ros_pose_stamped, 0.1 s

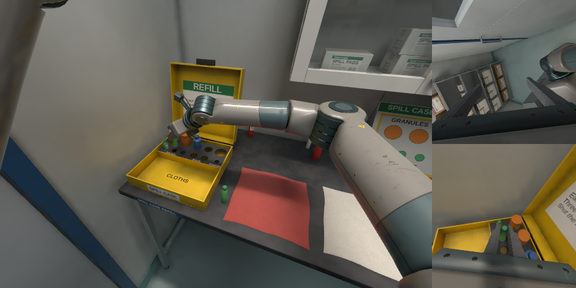R 748 152 118, 52 54 -67, 72 -69 0, 20. L 48 292 666, -63 24 -73, 63 -39 -67, 128. Base. Head -2 36. Camera 143 -2 514, 81 -3 -59, -4 -100 0
right_pose: {position: {x: 0.7484, y: 0.1518, z: 0.1184}, orientation: {x: -0.839, y: -0.360, z: -0.376, w: 0.159}}
right_gripper: {position: 0.0200}
left_pose: {position: {x: 0.0484, y: 0.2920, z: 0.6658}, orientation: {x: -0.803, y: -0.473, z: 0.227, w: 0.285}}
left_gripper: {position: 0.1280}
base: {forward: 0.0000, left: 0.0000, turn_left: 0.000}
head: {pan: -0.036, tilt: 0.629}

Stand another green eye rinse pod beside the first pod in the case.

right_pose: {position: {x: 0.7534, y: 0.1613, z: 0.1001}, orientation: {x: -0.839, y: -0.359, z: -0.375, w: 0.159}}
right_gripper: {position: 0.0167}
left_pose: {position: {x: 0.0484, y: 0.2918, z: 0.6659}, orientation: {x: -0.802, y: -0.473, z: 0.227, w: 0.285}}
base: {forward: -0.0001, left: 0.0001, turn_left: 0.000}
